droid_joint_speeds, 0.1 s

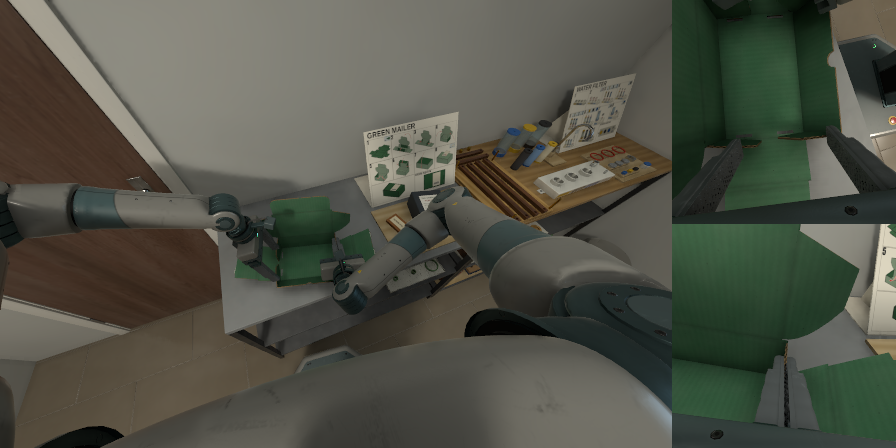R joints 56 25 -121 120 -17 -106 119, 518 -119 55, 89 -9 -46, -10 -100 0, 2. L joints 84 33 -117 113 78 -52 -12, 483 93 79, -7 -23 -97, -100 8 5, 104. Torso joints 862. Base. Head -14 54. Camera 123 -18 737, 56 -14 -81, -25 -97 0

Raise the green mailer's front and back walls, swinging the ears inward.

[0.00, 0.00, 0.00, 0.00, 0.00, 0.00, 0.00, 1.00, 0.01, -0.07, 0.01, -0.09, 0.06, -0.06, 0.01, 0.26, 0.000, 0.000, 0.000, 0.00, 0.00, 0.00]
